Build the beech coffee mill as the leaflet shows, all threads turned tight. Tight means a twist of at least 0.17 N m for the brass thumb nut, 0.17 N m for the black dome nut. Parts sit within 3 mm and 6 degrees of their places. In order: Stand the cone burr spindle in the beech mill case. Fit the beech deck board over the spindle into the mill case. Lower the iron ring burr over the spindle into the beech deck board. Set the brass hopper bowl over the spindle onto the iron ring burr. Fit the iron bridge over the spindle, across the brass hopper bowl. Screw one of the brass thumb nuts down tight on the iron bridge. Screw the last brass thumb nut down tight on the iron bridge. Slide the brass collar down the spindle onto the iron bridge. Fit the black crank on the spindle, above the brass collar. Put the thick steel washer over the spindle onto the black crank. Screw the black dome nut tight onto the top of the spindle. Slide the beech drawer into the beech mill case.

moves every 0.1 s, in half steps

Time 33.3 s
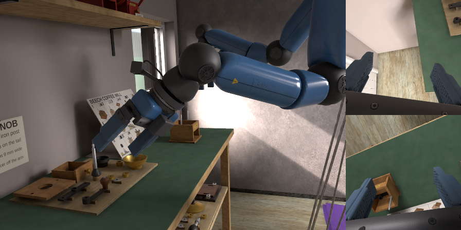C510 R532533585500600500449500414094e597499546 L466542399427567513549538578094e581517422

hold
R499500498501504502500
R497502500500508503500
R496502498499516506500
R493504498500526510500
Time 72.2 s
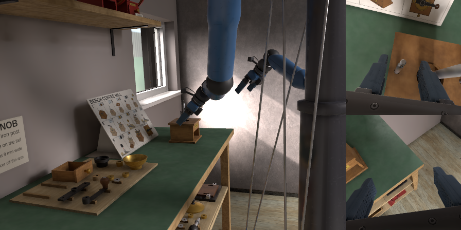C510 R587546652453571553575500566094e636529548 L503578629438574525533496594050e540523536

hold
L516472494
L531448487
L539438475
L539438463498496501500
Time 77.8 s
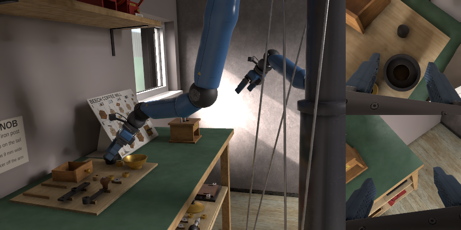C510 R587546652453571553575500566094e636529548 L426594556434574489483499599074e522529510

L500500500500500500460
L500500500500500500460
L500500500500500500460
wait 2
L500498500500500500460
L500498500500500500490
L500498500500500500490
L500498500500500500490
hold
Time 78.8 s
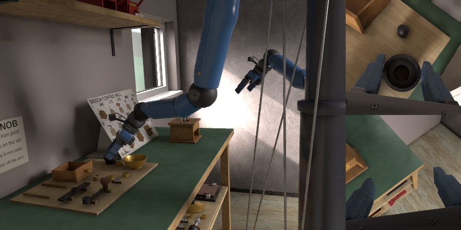C510 R587546652453571553575500566094e636529548 L425594556434574489483499599058e521529511

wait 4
L502498499
L502496499
hold
hold
hold
L501472502500502500500
L504444505500504500500
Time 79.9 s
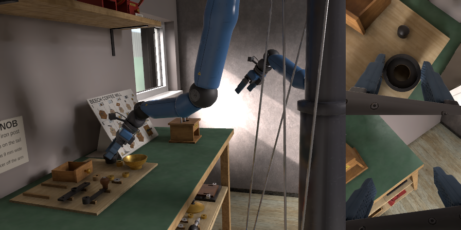C510 R587546652453571553575500566094e636529548 L426591556434574490484499599058e522529510

L516422516500510500500
L528414528498514501500
L541422544498516501500
L554436556500516500500
L562448566500516500500
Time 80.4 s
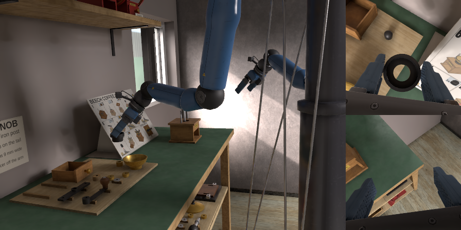C510 R587546652453571553575500566094e636529548 L435571566433574498496500600058e527531508

L566458570500518500500
L567464572500518500500
L567464572500516500500
L567464572500516500500
L568464571500516500500
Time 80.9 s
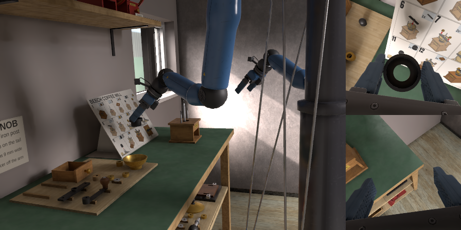C510 R587546652453571553575500566094e636529548 L453561585434574508512500599058e530530511

L567464572501518502500
L568464573502518499500
L570464572502516499500
L568464571500516500500
L568464571500518500500
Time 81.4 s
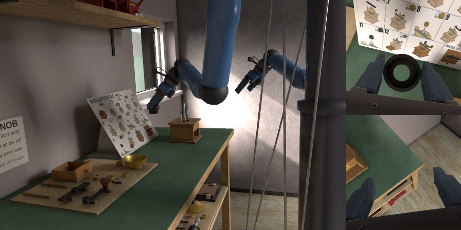C510 R587546652453571553575500566094e636529548 L472551605436574519528500596058e532529520

L568464571500518500500
L568464571500516500500
L567464572500516500500
L567464569500518500500
L568464571502518499500
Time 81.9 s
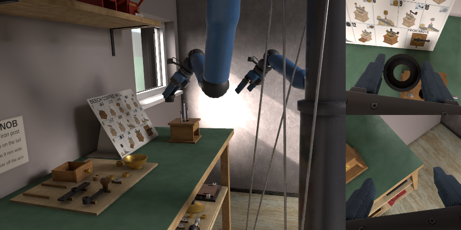C510 R587546652453571553575500566094e636529548 L491541625440574529544500590058e535524533

L570472572502516499500
L567482569500516500500
L552502551500514500500
L534520532502510499500
L516518513502506499500
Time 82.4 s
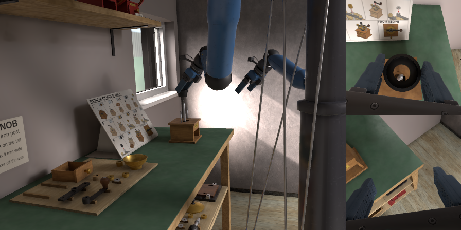C510 R587546652453571553575500566094e636529548 L507540641444574537555500584058e539519542

hold
L499498498
hold
hold
L502500499
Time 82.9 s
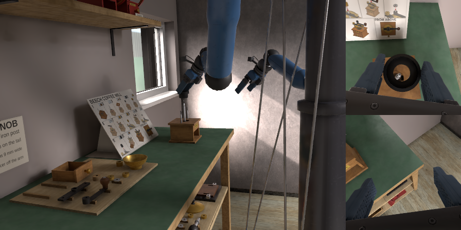C510 R587546652453571553575500566094e636529548 L507541641445574538556499583058e539519542

L500506497
L500530497
L499554498
L499574498
L500582500
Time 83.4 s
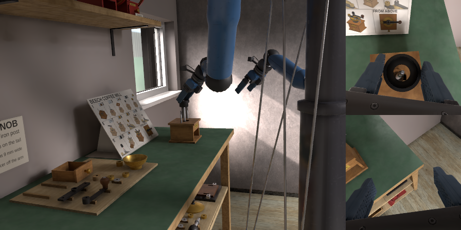C510 R587546652453571553575500566094e636529548 L507555641445574537556500583058e539520540

L502582499
L502576499
L502556499
L502536499
L502526499
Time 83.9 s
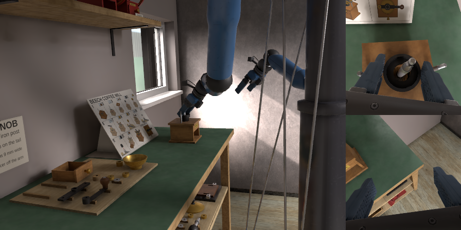C510 R587546652453571553575500566094e636529548 L507571641445574538556499583058e539521539

L500522497
L500520497
L500520500
L500512500
hold
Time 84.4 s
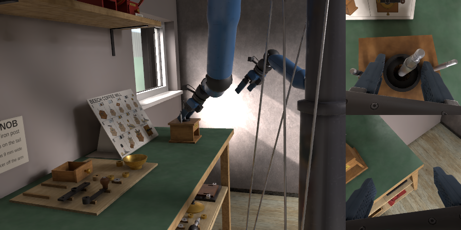C510 R587546652453571553575500566094e636529548 L507576641445574538556499583058e539520540

hold
L502500499498500501510
L502500499498500501508
hold
L500500500
hold
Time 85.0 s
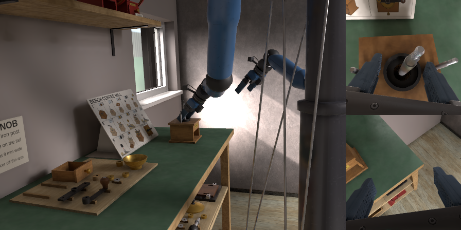C510 R587546652453571553575500566094e636529548 L507576641444574537556500583068e540520540

hold
hold
hold
L514478489
L532454476
L541444469502498499500
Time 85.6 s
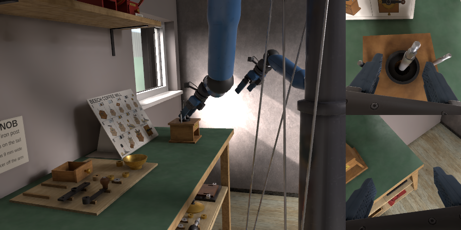C510 R587546652453571553575500566094e636529548 L510571638444574537556500583066e541522537

L542440463502492499500
L521450447502480496500
L495464431502470493460
L477478425504464492460
L466488421506462492460
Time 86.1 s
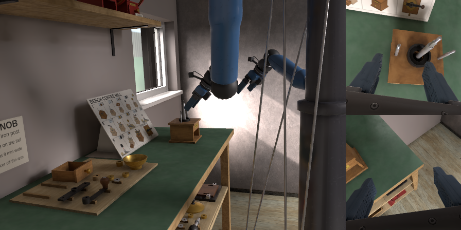C510 R587546652453571553575500566094e636529548 L514559623442576528538495592062e542526528

L461496421506462495460
L459498422506462495500
L461500424506462495500
L461504424506464495500
L461508424506464495500
